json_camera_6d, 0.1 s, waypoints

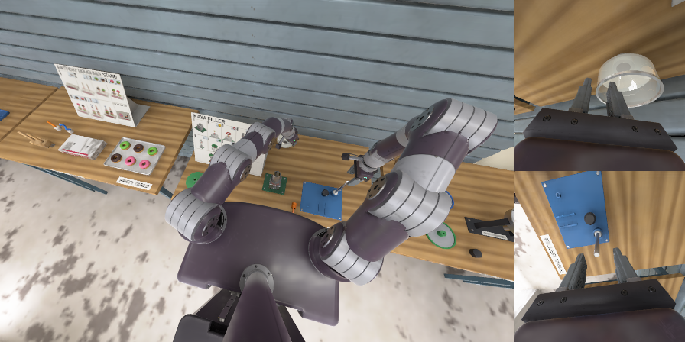R 432 31 783, 0 44 90, 21 -88 43, 50. L 207 -174 1011, 32 19 93, -61 -70 36, 30. Base. Camera 1688, 0 -44 -90
{"right": {"position": [0.432, 0.031, 0.783], "rotation": [-0.977, -0.193, 0.092, 0.214, -0.875, 0.434], "gripper": 0.050}, "left": {"position": [0.207, -0.174, 1.011], "rotation": [-0.720, 0.686, 0.109, -0.614, -0.702, 0.362], "gripper": 0.030}, "base": [0.000, 0.000, 0.000]}

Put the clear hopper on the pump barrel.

{"right": {"position": [0.432, 0.031, 0.783], "rotation": [-0.977, -0.193, 0.091, 0.214, -0.875, 0.434], "gripper": 0.050}, "left": {"position": [0.212, -0.171, 1.025], "rotation": [-0.725, 0.680, 0.115, -0.609, -0.709, 0.356], "gripper": 0.030}, "base": [0.000, 0.000, 0.000]}
